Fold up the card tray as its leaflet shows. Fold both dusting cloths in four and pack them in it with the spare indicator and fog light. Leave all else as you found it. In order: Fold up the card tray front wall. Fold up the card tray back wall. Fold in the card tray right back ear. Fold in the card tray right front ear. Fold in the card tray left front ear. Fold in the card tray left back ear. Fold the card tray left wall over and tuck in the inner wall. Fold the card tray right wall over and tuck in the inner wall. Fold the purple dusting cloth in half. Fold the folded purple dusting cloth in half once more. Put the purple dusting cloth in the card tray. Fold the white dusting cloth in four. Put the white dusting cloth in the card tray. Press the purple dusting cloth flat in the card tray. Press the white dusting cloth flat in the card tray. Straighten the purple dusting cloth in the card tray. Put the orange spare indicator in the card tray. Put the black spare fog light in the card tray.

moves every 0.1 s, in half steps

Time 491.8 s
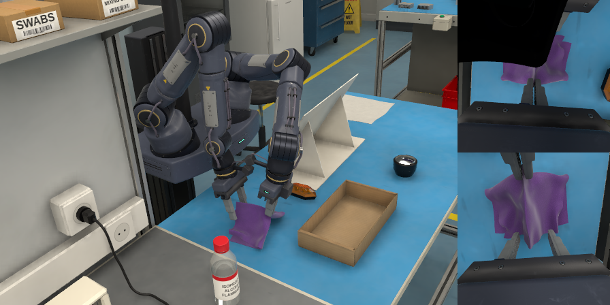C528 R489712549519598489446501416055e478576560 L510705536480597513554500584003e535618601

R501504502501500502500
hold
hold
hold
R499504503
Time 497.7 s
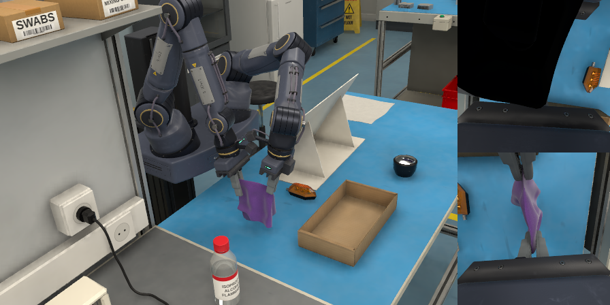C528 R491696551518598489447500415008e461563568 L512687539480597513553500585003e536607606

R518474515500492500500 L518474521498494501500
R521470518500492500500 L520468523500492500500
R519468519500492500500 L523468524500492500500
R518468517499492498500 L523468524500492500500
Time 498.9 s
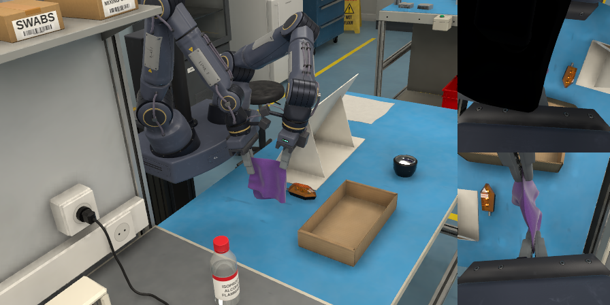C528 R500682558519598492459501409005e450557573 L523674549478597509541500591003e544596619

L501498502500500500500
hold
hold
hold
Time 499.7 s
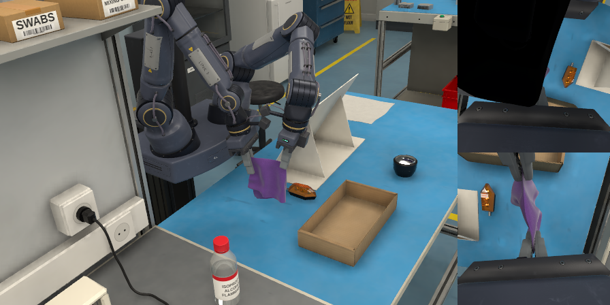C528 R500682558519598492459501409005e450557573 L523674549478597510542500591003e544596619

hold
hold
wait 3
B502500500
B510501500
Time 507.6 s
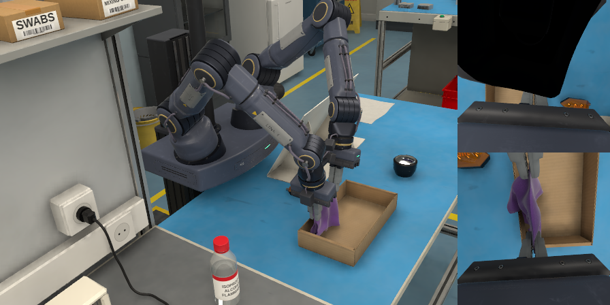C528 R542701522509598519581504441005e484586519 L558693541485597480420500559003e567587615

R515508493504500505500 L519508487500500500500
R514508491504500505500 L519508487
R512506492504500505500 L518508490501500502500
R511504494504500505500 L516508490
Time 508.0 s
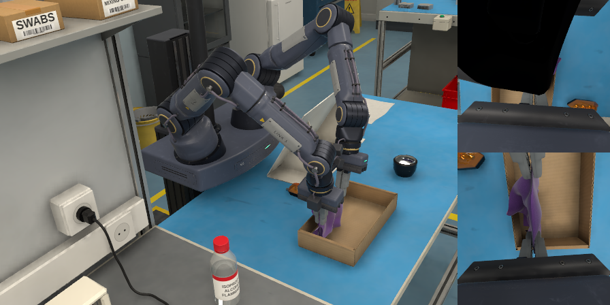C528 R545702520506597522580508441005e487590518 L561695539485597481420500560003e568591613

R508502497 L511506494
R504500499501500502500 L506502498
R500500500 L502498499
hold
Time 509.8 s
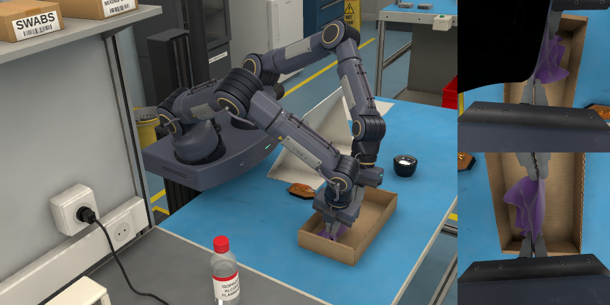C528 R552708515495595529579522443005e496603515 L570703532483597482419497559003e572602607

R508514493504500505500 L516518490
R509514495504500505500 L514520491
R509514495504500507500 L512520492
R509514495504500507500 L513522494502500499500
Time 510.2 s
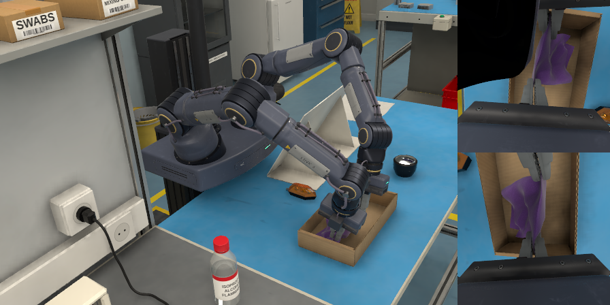C528 R554712514491594532578527443005e499609515 L574707530482597482420496559003e573607605

R507514496504500507500 L513522494
R507516496504500507500 L511522494
R507516496504500507500 L509524495501500502500
R505514496504500507500 L509524495
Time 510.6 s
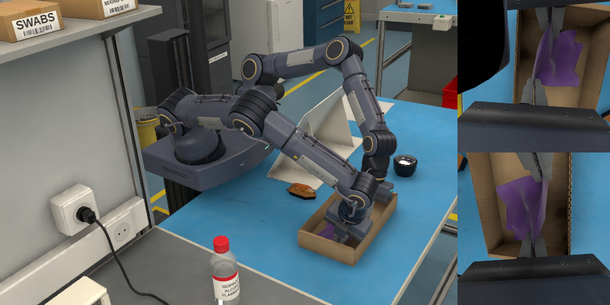C528 R556715513486592536576533444005e503617515 L576712528482597483420495559003e574613603

R505514496504500507500 L508524497
R503512497505500509500 L506522498
R499508498507500508500 L506518498500498500500
R498504501504500507500 L504514499
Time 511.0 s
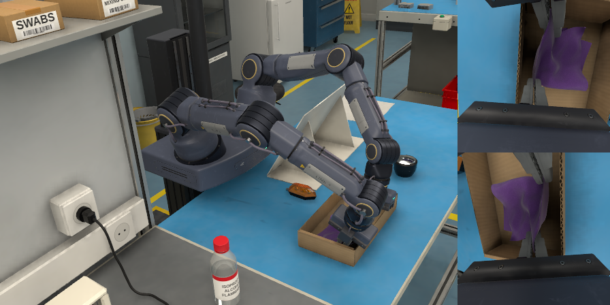C528 R557717512481590540574540446005e507624516 L577717527481597483420494559003e574618601

R498504501 L503510501502500499500
R498502501501500502500
hold
hold
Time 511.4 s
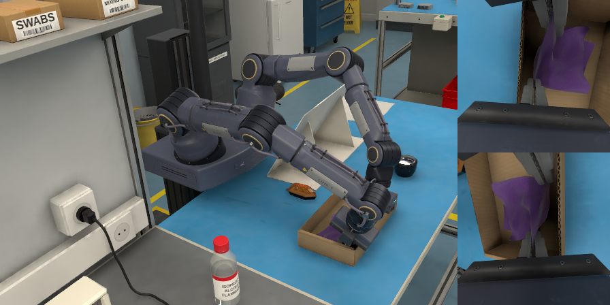C528 R557718512479589541573543446005e508627517 L577719526480597484420494559003e574619601

R498500501499500498511 L501500504499500496511
R498500501499500498515 L499500504496500495500
L499498504496500493500
R500500500
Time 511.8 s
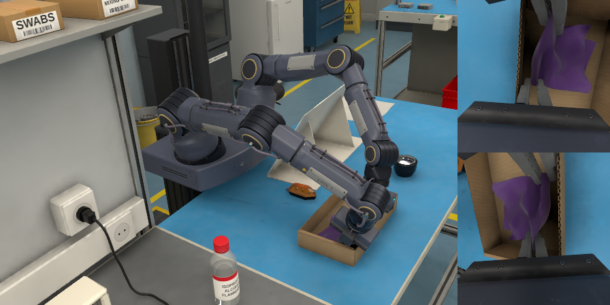C528 R557718511479589541573542447005e508626517 L577719527482597482420496560012e574618601

L496496501499500496500
R503496501
R502492499 L499492503
R504488499 L501488504
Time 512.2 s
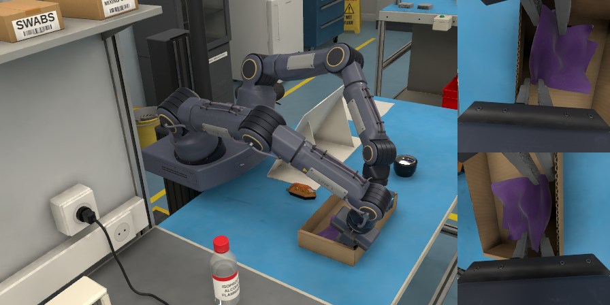C528 R557718511479589541573542446020e508627517 L578718527485597481420499559014e574616601

R506480494 L502476506
R509470489 L504464507
R512464485 L507454508
R514460485 L508452510
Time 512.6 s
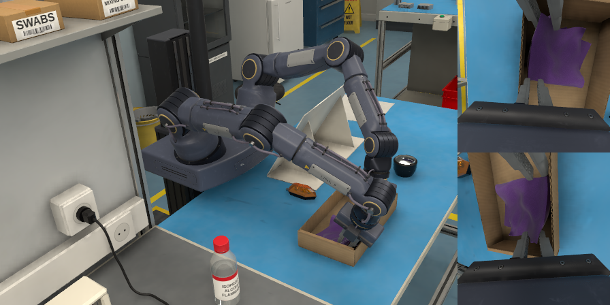C528 R560712508479589541573542446020e509626518 L579712528485597481420499559014e574612604

R512458485 L510452511
R511454483 L511450513500500500504
R506454487497500497500 L512450517
R500454494494500494503 L511452520500500500506
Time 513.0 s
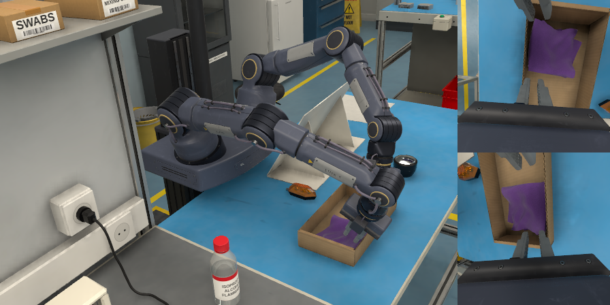C528 R562705505480589541573542446020e509625519 L581703530485597481420499559014e574605608

R495452498492500490500 L510456522
R492452501492500490505 L510456524
R490452501492500488500 L513456525
R492452501492500488500 L513454527500500500505
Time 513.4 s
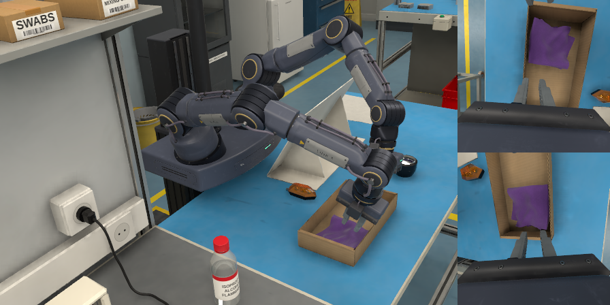C528 R561694504487593535576532444025e503611517 L584692535485597481420499559020e575598614

R492452501492500490500 L512456528
R492450501492500490503 L512456528497500499503
R490452501492500488500 L512456528
R490454501492500488500 L513458525
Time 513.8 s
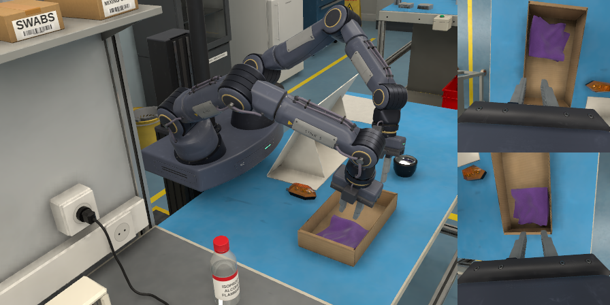C528 R560684504495595529579522442028e496599518 L587683540486597480419500559028e575592620

R492458501492500490500 L510462522
R494462500493500492500 L509466520
R496472501496500493500 L505474515
R496482501 L503484509499500498503
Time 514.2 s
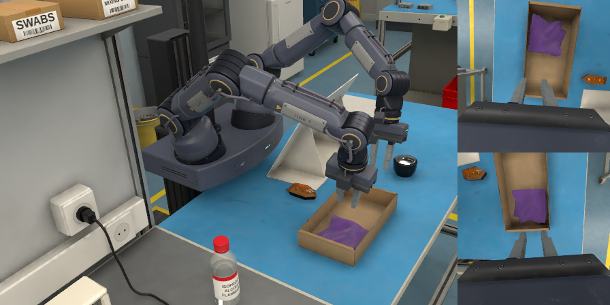C528 R558677504500597525580515441028e490591519 L589677544486597480420500559028e574588625

L500494506
R498498501
hold
hold
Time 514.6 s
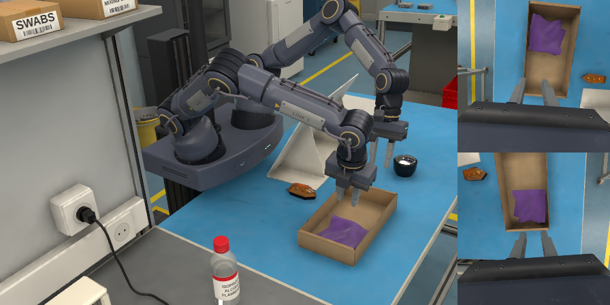C528 R558675504501597525580514441028e490591519 L589675545486597480420501559031e574587625

L498498501
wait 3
R496492508497500499503 L499492509502500499500
R497484516496500499505 L499484517504500499503
R495470529492500501500 L497470528505500496500
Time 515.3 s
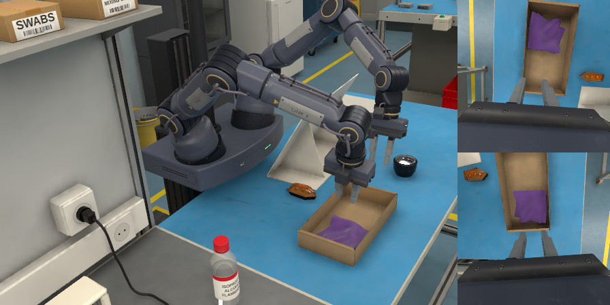C528 R558673506501597523580513441033e489589520 L589673547487597482420500559031e574586626

R495460540490500501508 L495460542506502494506
R492448551487502500500 L495448553510502492500
R492442558485502501503 L497442558512502492509
R493440559485500501500 L497440558512502492500
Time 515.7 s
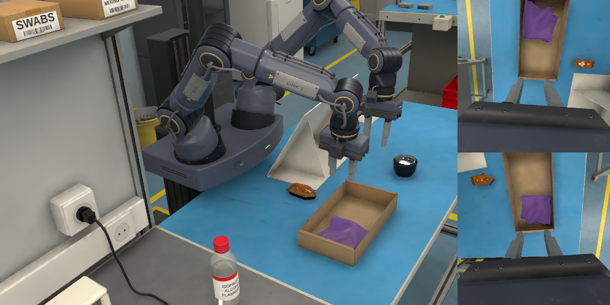C528 R557663516501599513579507440040e485579528 L588663557492599489420501561040e569578633

R491440560485500501503 L495440561512502492503
R490442563485502501500 L492442564512502492500
R486446564488502502500 L488446565510502492500
R483454567490500501500 L485454567508502493500
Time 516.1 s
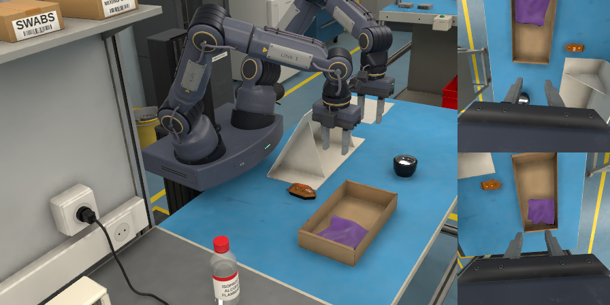C528 R555652528501600504579502438043e481569537 L587652569497600495421501561043e562570642

R480460570492500501504 L480462570507502496504
R475468576 L475470574506500498500
R472476579498500501500 L469476576504500499500
R470482580498500501500 L467482577
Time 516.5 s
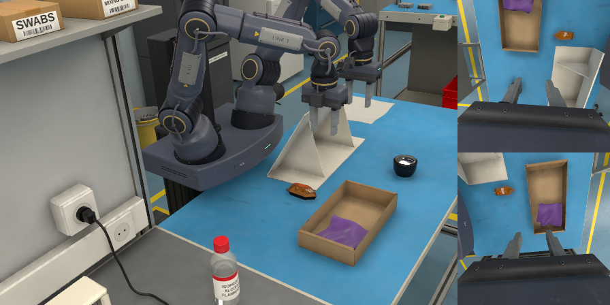C528 R550645545501600500579499438047e475564544 L581645586500600499422501562047e554563654

R468486581 L464486575
R466490581 L464488575
R468490579500500500503 L466490573500500500503
R469490572 L468490566
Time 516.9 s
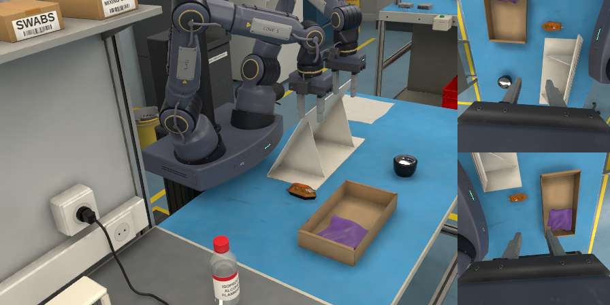C528 R543643562501600499579499438047e470560549 L575643602501600499422501562047e544559668

R474490560 L473492556
R481494544 L480494541
R486496528 L488496525
R492498513 L492496513
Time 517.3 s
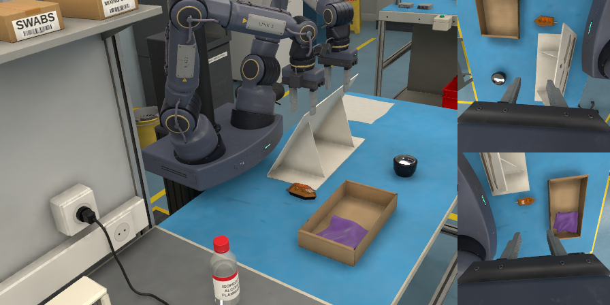C528 R540642570501600499579499438050e468559552 L571642609500600499422501562050e537558675

hold
hold
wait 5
R497498499 L497500499
L497498497
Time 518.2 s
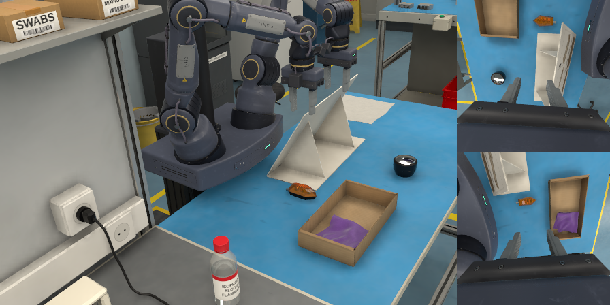C528 R540642570500600499579499438050e467559552 L571642609500600499422501562050e536558676

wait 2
L496500501
hold
R498500501 B497504500
B492512500
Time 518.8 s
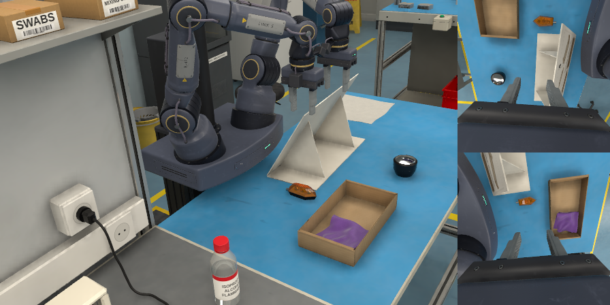C528 R540642570500600499579499438050e467559553 L571642609500600499422501562050e536558676

B486522500
R499498509500500500500 L501498508500500500500 B480530500
R500498506 B475538499
B471544499
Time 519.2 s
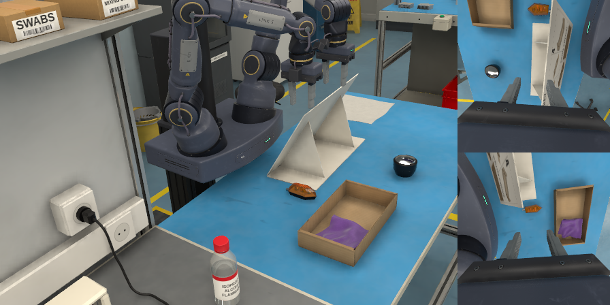C528 R541642585500600500579499438050e468558567 L572642624500600500422500562050e538558690

B468550500
L499500503 B465554500
B463556500
B462558499
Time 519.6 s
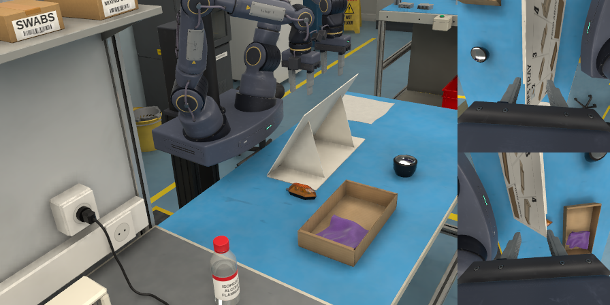C528 R543642611500600500579499438050e471559593 L575642650500600500422500562050e540558716

B462559499
B463557500
B466553500
B469548500
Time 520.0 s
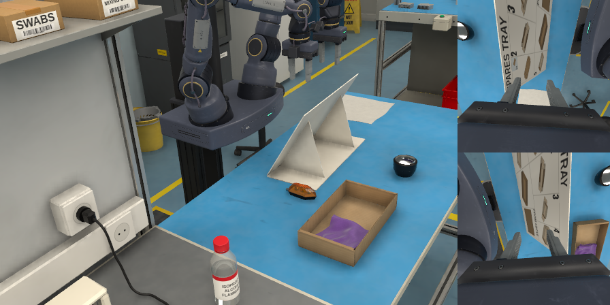C528 R546642640500600499578499438050e474559621 L577642679500600499422501562050e543558745

B473541499
B477535500
B482528500
B488519500
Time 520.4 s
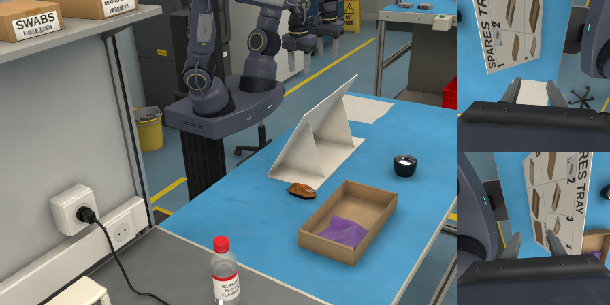C528 R548642658500600499578499438050e476559639 L579642697500600499422501562050e545558763

B493510500
hold
hold
hold
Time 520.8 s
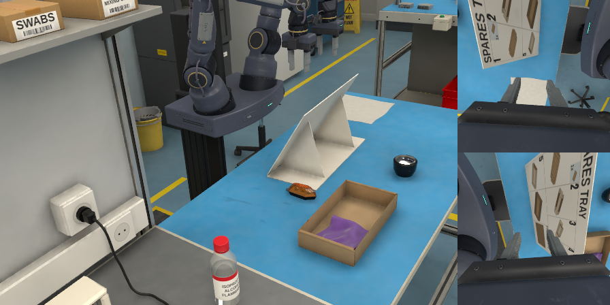C528 R548642661500600499578499438050e476559643 L579642700500600499422501562050e546558766

hold
hold
hold
hold
hold
